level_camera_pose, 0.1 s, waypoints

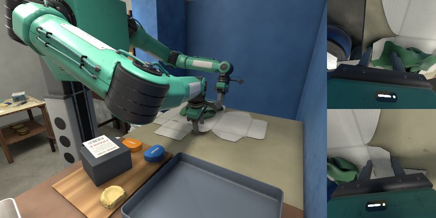R 146 365 707, 17 94 28, -51 33 -79, 51. L 316 365 976, -17 95 -28, -51 -32 -80, 50. Base. Camera 396, -1 37 93, 100 3 0
R536591427517594528449533421051 L579591494483595472449468420050 B500500500

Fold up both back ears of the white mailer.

R537586428524589539452545425050 L578587492476589462452455425050 B501500500
